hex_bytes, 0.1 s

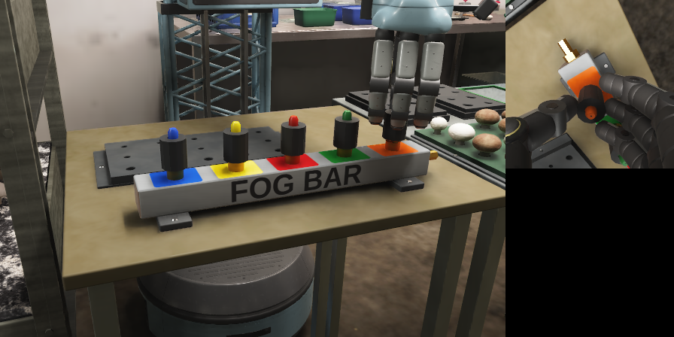R 208 183 654, 0 100 0, -26 0 -97, 27, tips 0 -25 176, 30 18 177, 0 26 178, -30 18 176. Camera 293, 0 39 92, 100 0 0

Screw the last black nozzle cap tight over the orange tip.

7FE7F880080C80EA67EBA800800800800800800800800800800800800
